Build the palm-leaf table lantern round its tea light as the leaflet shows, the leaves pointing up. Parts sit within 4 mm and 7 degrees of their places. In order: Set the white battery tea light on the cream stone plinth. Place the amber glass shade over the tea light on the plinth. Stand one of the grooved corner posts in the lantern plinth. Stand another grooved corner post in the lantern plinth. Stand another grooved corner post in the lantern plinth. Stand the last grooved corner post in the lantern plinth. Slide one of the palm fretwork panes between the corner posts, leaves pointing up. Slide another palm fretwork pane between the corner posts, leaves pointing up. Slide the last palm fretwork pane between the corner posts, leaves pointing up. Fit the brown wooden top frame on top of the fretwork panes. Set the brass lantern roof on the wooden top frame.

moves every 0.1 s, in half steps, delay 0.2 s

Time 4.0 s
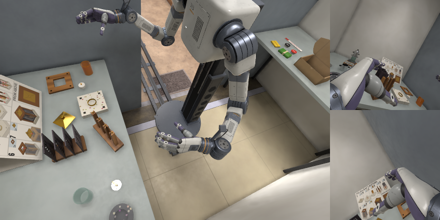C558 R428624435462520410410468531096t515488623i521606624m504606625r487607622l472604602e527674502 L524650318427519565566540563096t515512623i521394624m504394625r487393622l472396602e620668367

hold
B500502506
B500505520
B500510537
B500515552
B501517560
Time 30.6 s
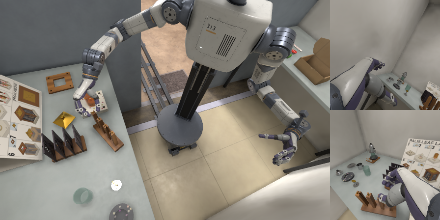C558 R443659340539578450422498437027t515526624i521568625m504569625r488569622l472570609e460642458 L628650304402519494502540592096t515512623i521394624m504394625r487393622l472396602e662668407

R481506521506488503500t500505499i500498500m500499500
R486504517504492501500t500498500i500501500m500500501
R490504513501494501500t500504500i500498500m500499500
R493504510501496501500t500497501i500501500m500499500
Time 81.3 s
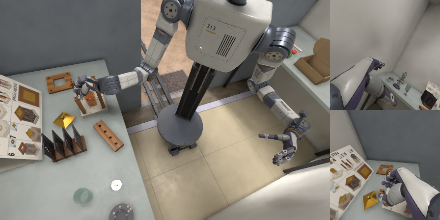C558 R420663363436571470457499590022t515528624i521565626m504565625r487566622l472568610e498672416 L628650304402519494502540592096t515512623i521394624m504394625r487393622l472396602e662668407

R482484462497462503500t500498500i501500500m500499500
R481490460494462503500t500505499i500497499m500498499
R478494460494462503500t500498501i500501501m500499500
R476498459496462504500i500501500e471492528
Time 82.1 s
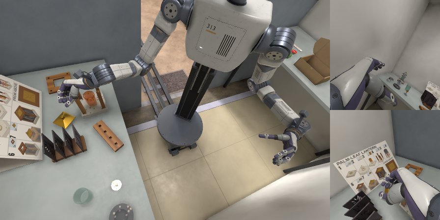C558 R413657346459566437417501555017t515531625i521563625m504563625r487563621l472565610e489669424 L628650304402519494502540592096t515512623i521394624m504394625r487393622l472396602e662668407

R472502457494462503500
R472502457494462503500e455476519
R474502456496462504500e450470518
R474504456497460503500
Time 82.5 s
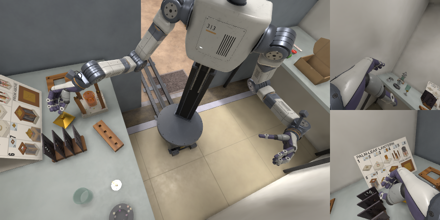C558 R408657336478563426404501529017t515531624i521563625m504563625r487563621l472565610e482666428 L628650304402519494502540592096t515512623i521394624m504394625r487393622l472396602e662668407

R472506454496460501500
R472506454494462503500
R472508454494462503500
R472510454496462501500
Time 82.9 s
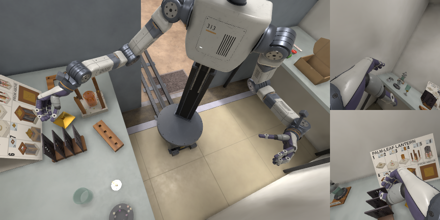C558 R403658326500561421400499500017t515531624i521563625m504563625r487563621l472565610e471659430 L628650304402519494502540592096t515512623i521394624m504394625r487393622l472396602e662668407

R471514456497462503500
R472522457497462503500
R473528462496466501500
R480526472496478501500
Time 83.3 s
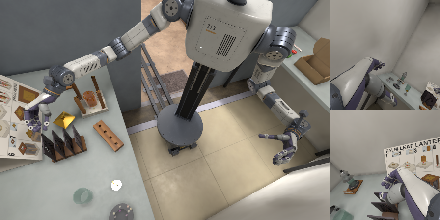C558 R399660317519559421403497475017t515531624i521563625m504563625r487563621l472565610e460649428 L628650304402519494502540592096t515512623i521394624m504394625r487393622l472396602e662668407

R489524483497488503500
R497518494
R499512499500498500500
R500506500
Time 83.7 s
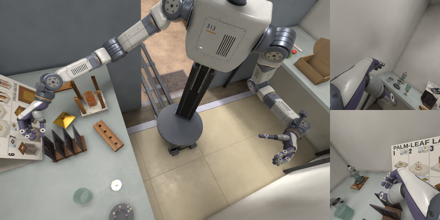C558 R395666311532557424410494458017t515531624i521563625m504563625r487563621l472565610e457643419 L628650304402519494502539592096t515512623i521394624m504394625r487393622l472396602e661668407

hold
hold
R503512494
R506526489
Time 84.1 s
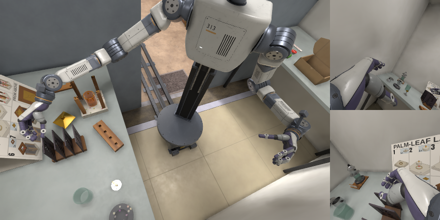C558 R395667311532557425410495457017t515531624i521563625m504563625r487563621l472565610e458643418 L628650304402519494502540592096t515512623i521394624m504394625r487393622l472396602e662668407

R509540483
R509546480
R507540482
R506528486t500505500i500496500m500495500r500495500l501494500
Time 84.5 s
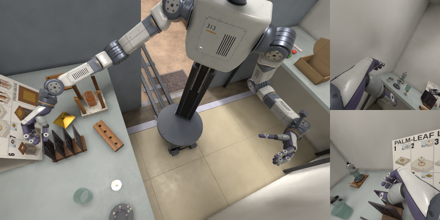C558 R396673308532557425410495457017t515531624i521563625m504563625r487563621l472565610e459644415 L628650304402519494502540592096t515512623i521394624m504394625r487393622l472396602e662668407

R506518492
R503514494t500505500i500496500m500495500r500495500l500493499
R500508497t500505500i500496500m500495500r500495500l500494499
Rt500504500i500496500m500495500r500495500l500494500
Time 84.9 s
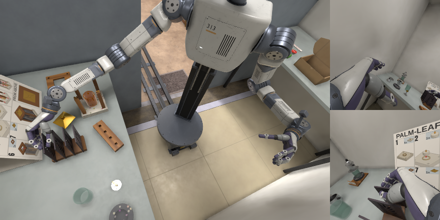C558 R397678306532557425410495457011t515534624i521560625m504559625r487560622l473561610e461645410 L628650304402519494502539592096t515512623i521394624m504394625r487393622l472396602e662668407

Rt500504500i500496500m500495500r500495500
Rt499500500i500496500m500499500r500495500
Rt500500499i500496500r500499500
Rt500503499m500498499r500499499
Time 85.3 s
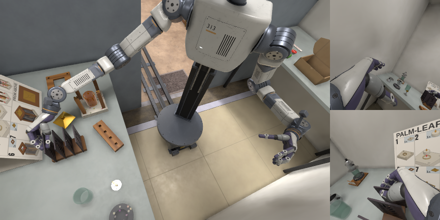C558 R397679305532557425410495457003t515537625i521555625m504554626r487554622l472554610e462645410 L628650304402519494502540592096t515512623i521394624m504394625r487393622l472396602e662668407

R500500500t501508498i500499499m500497499r501498499
R500492500t501513497i499498499m500496499l500499499
R500486500t501515496i499496498
R500480500i499495498m501496498r500497499
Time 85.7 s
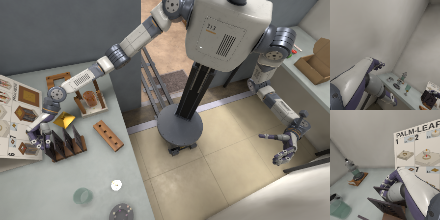C558 R397679305532557425410495457002t515537625i521553625m504553625r487553622l472553610e462645410 L628650304402519494502539592096t515512623i521394624m504394625r487393622l472396602e662668407

R500478500m501495498
R500474500t501512496i500494498
R501468501
R500448503i500492497
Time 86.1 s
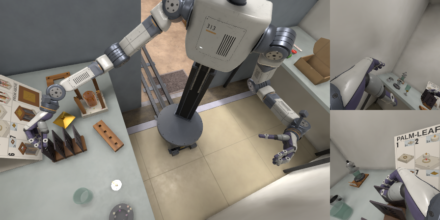C558 R397675305532557425410494457000t515539625i521554625m504553626r487552622l472553609e461645411 L628650304402519494502540592096t515512623i521394624m504394625r487393622l472396602e662668407

R499428504500502500500e477482528
R498408510500506500500
R497398517500510500500
R495400530500514500500
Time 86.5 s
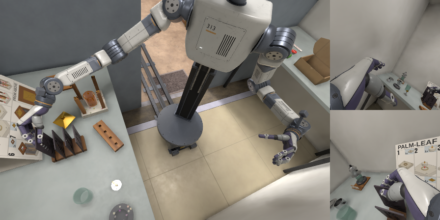C558 R397663306531557424409495458000t516539625i521554625m504553626r487552622l472553609e458643415 L628650304402519494502539592096t515512623i521394624m504394625r487393622l472396602e662668407

R493414541500520500500
R491434554500528500500
R491456562500534500500
R495468566499536501500
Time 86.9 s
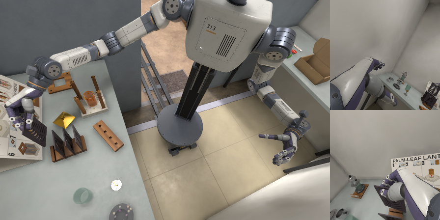C558 R395643313521558421405494471000t516539625i521554625m504553626r487552622l472553609e453639424 L628650304402519494502539592096t515512623i521394624m504394625r487393622l472396602e662668407

R499472565499536501500
R502476562500538500500
R506480561500538500500
R512484558500538500500
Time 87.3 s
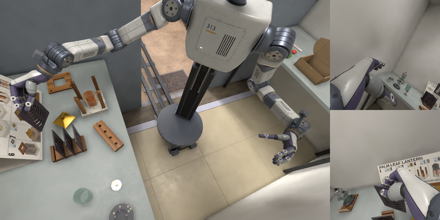C558 R394636326501558418400493493000t516539625i521554625m504553626r487552622l472553609e455642435 L628650304402519494502540592096t515512623i521394624m504394625r487393622l472396602e662668407

R516484557500538500500
R522486554500538500500t499512495i499493497m500495497
R525490551500538500500
R531494548501538501500
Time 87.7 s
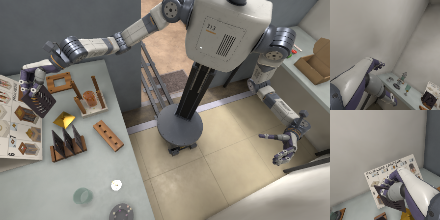C558 R396631340475557422404492525000t516539625i521554625m504553626r487552622l472553609e460648438 L628650304402519494502540592096t515512623i521394624m504394625r487393622l472396602e662668407

R536494546503538500500e519518487
R542496543501538499500e514516483
R548500540500538500500e516516479
R552502536501538501500
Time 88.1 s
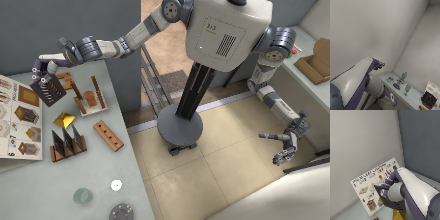C558 R402629351453557432415491551000t515539624i521554625m504552625r487551621l472553609e464653436 L628650304402519494502539592096t515512623i521394624m504394625r487393622l472396602e662668407

R556504534503538500500
R559506532501536499500e536528454
R562508529501536499500e556538443
R558512525501534499500e558536445
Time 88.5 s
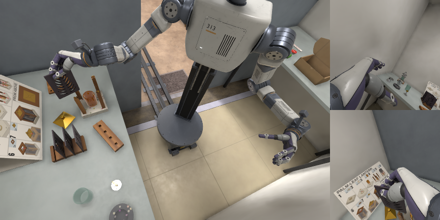C558 R411628359437556446430490571000t515539624i521554625m504552625r487551621l472553609e468656432 L628650304402519494502540592096t515512623i521394624m504394625r487393622l472396602e662668407

R551518520501530499500e556532457
R532522513501518499500e547526474
R516524504501508499500e537520489
R504518499e528514495
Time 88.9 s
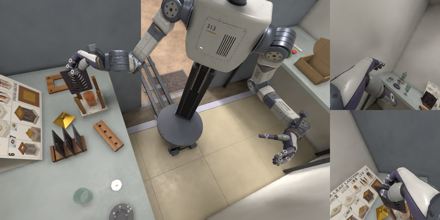C558 R424631367425556464451491587000t515539624i521554625m504552625r487551621l472553609e479664422 L628650304402519494502539592096t515512623i521394624m504394625r487393622l472396602e662668407

R500512497e523510495
R501506499e511506497
Re504502499
hold
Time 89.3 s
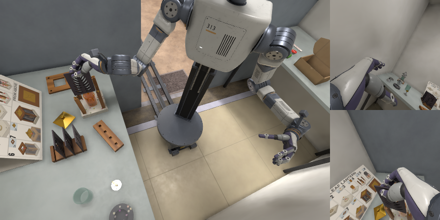C558 R425634367425556466453491588000t515539624i521554625m504552625r487551621l472553609e486667420 L628650304402519494502540592096t515512623i521394624m504394625r487393622l472396602e662668407

hold
R497504500503500500500e506504497
R497508500504500499500e514506494
R497508500504500499500e517506492
R500508500e520506492
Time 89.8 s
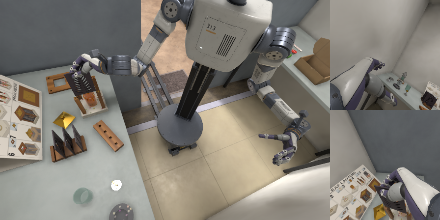C558 R425634367425557466453490588000t515539624i521554625m504552625r487551621l472553609e487667419 L628650304402519494502540592096t515512623i521394624m504394625r487393622l472396602e662668407

R500512500e523510495
R500518500t498512496i500494498e525510497
R500524500e527510502
R500526500e528510503
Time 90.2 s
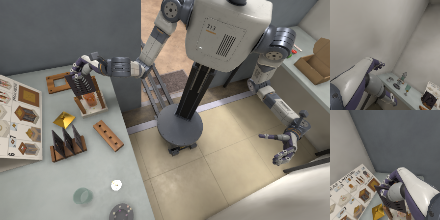C558 R425637367425558467453489587000t515539624i521554625m504552625r487551621l472553609e491669418 L628650304402519494502539592096t515512623i521394624m504394625r487393622l472396602e662668407

R500532500
R500542500
R500562500
R500580500e522512540
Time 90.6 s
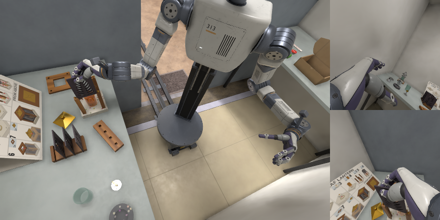C558 R425642367425558467453489587000t515539624i521554625m504552625r487551621l472553609e497672419 L628650304402519494502539592096t515512623i521394624m504394625r487393622l472396602e662668407

R501590501501500499500e512508547
R500588503e512506541
R500576500e517506528
R501560499500500500500e515504519
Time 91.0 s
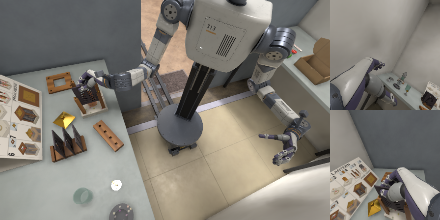C558 R425658367425558468453488587000t515539624i521554625m504552625r487551621l472553609e501674427 L628650304402519494502539592096t515512623i521394624m504394625r487393622l472396602e662668407

R503540500
R501526501
R499516501
R499512501
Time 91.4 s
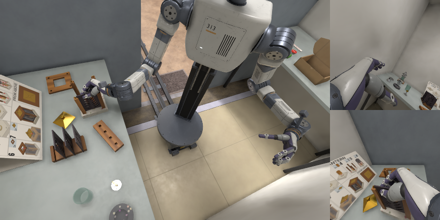C558 R425672367425558468453488587000t515539624i521554625m504552625r487551621l472553609e504675432 L628650304402519494502539592096t515512623i521394624m504394625r487393622l472396602e662668407

R500508500
hold
hold
Rt499506498i500497499m500498499
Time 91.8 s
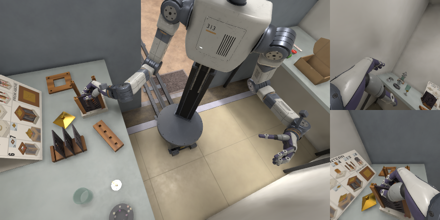C558 R425674367425558468453488587000t515539624i521554625m504552625r487551621l472553609e505675432 L628650304402519494502539592096t515512623i521394624m504394625r487393622l472396602e662668407

Rt501500500i500500501m500499500
Rt500498500i500502500m500502500r500502500l500502500
Rt499496500i500504500m500504500r500505500l500505500
R499500499t499493500i500510500m500509500r500508500l499509500
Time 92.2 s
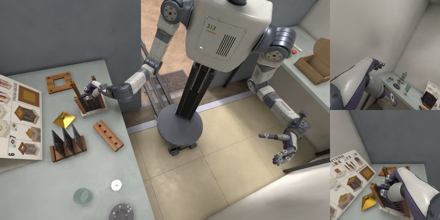C558 R425674367425558468453488587001t516538625i522555626m504553626r487551621l472553609e505675432 L628650304402519494502540592096t515512623i521394624m504394625r487393622l472396602e662668407

Ri500507500m500508500r500509500l500508500
Rt500497500i500503500l500507500
hold
R500492500
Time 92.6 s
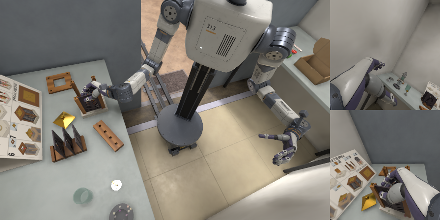C558 R425675367425558468453488587016t515532625i522563626m504561625r487560621l472561609e505675432 L628650304402519494502539592096t515512623i521394624m504394625r487393622l472396602e662668407

R500476500
R500458500
R499442496500498500500e480496486
R494440489501490499500t500499500r500501500l500501501e473492487
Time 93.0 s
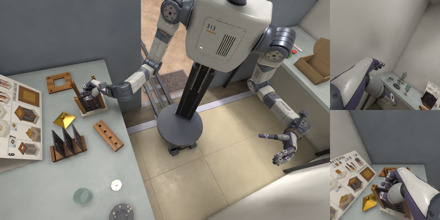C558 R425672367425558468453488587016t515532625i522562626m504562625r487562621l472564609e505675432 L628650304402519494502540592096t515512623i521394624m504394625r487393622l472396602e662668407

R489450474504478499500e469490494
R486464463506470497500l500501500e467490498
R483474457507466496500e466490503
R482484456507464496500e467488507
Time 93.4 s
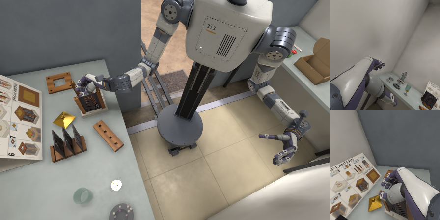C558 R423660363430559461444487582016t515531625i522562626m504562625r487563621l472565610e500674429 L628650304402519494502540592096t515512623i521394624m504394625r487393622l472396602e662668407

R482488456506464497500e465488510
R483492457506464497500e465486510
R481494457507464496500e465484510
R479498456506464494500e463482508
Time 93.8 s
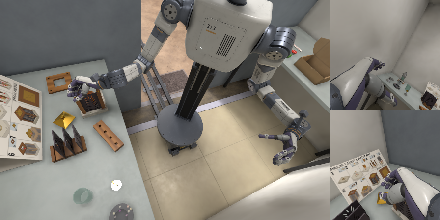C558 R420657353444564448424485564017t515531625i522562626m504562625r487563621l472566609e492671430 L628650304402519494502539592096t515512623i521394624m504394625r487393622l472396602e662668407

R481500455506464494500e460482508
R482498453506464497500
R481498455506464497500
R482500456507464496500
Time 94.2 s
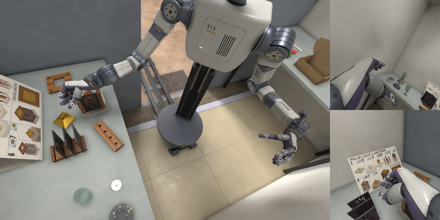C558 R416656343462568438410486540017t515531625i522562626m504562625r487563621l472566609e484668432 L628650304402519494502539592096t515512623i521394624m504394625r487393622l472396602e662668407

R481500455507464496500
R481502455507464496500
R482502453506464494500e453462498
R482504453504464496500
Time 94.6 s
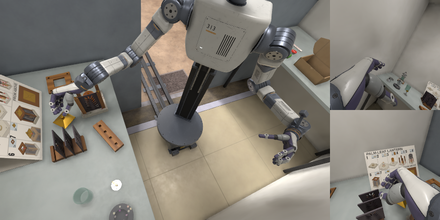C558 R413656333481572434402487514017t515531625i522562626m504562625r487563621l472566609e475662432 L628650304402519494502540592096t515512623i521394624m504394625r487393622l472396602e662668407

R479504453506464497500
R482508453507464496500
R481510452507464496500
R482518453507464496500
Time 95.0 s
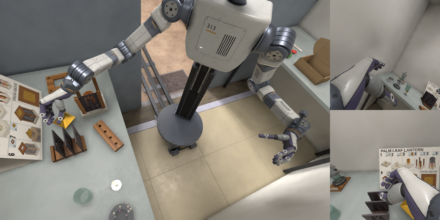C558 R409657323501576435401490487017t515531625i522562626m504562625r487563621l472566609e466654430 L628650304402519494502539592096t515512623i521394624m504394625r487393622l472396602e661668407

R483524457506466497500
R486526466504474499500
R492526480503486497500
R497522491501494499500
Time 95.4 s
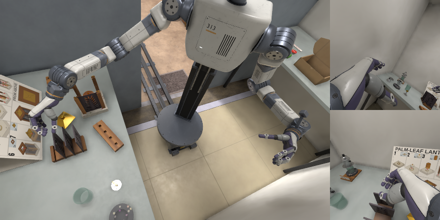C558 R406661313519578441408493462017t515531625i522562626m504562625r487563621l472566609e459646424 L628650304402519494502539592096t515512623i521394624m504394625r487393622l472396602e661668407

R499514496
R501508499
hold
R500502500
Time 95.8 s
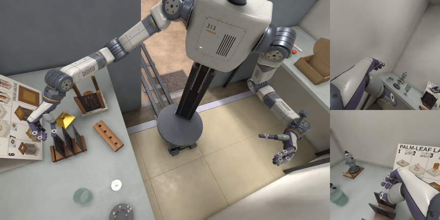C558 R405665311522579442410494458017t515531625i522562626m504562625r487563621l472566609e458645421 L628650304402519494502540592096t515512623i521394624m504394625r487393622l472396602e661668407

hold
hold
R501512496
R503528492
R506540489
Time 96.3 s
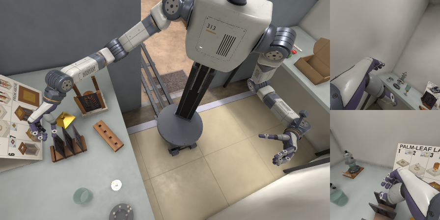C558 R406665311522579442410494458017t515531625i522562626m504562625r487563621l472566609e458645420 L628650304402519494502540592096t515512623i521394624m504394625r487393622l472396602e661668407

R507546487
R506540489
R503528492t500506500i499494500m500495500r500496500l500495500
R501520493
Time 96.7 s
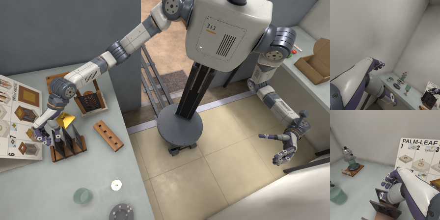C558 R407674309522579442410495458017t515531625i522562626m504562625r487563621l472566609e461647418 L628650304402519494502539592096t515512623i521394624m504394625r487393622l472396602e661668407

R503514494t500506500i500493500m500495500r500496500l500495500
R500508497t500505500i500493500m500494500r500495500l500495500
Rt500505500i500494500m500495500l500495500
Rt500505500i500495499m500494500r500495500l500495500
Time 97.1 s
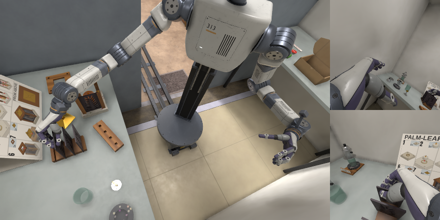C558 R407678307522579442410494458005t515537625i521556626m504557625r487559621l472560609e462648417 L628650304402519494502539592096t515512623i521394624m504394625r487393622l472396602e661668407

Rt500505498i500495498m500500499r500491500l500492500
Rt501510496i499494497m501499498
Rt501514494i499493497r501498499
R500500500i499495498m500498499r501497499l501499500
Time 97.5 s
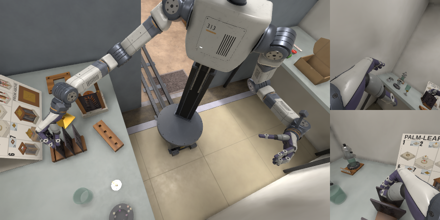C558 R407678307522579442410494458001t515537625i521552626m504554626r487552622l472553609e462648416 L628650304402519494502540592096t515512623i521394624m504394625r487393622l472396602e661668407

R500492500t501514495l501499500
R501486501r500498499
R500480500t501512496i500494498r501496498
R500478500l501498499
